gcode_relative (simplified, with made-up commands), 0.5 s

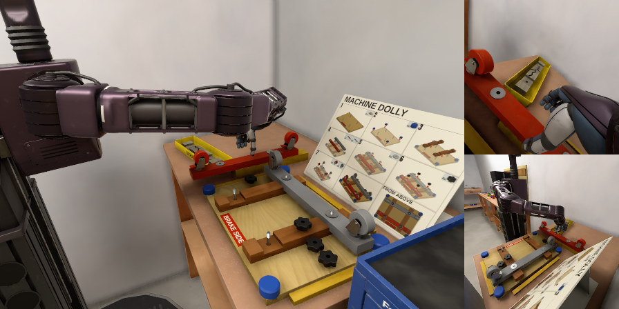R 545 -23 86, -13 2 -99, -1 100 2, 62, tips 13 2 104, 18 77 105, 3 77 105, -10 77 102, -23 78 91. Base. Camera 115 -725 435, 43 81 -41, 87 -50 -7

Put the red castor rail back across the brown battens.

G91 G1 X-0.1 Y-0.4 Z-10.4 A-0.1 B-0.1 C0.0 S62.1
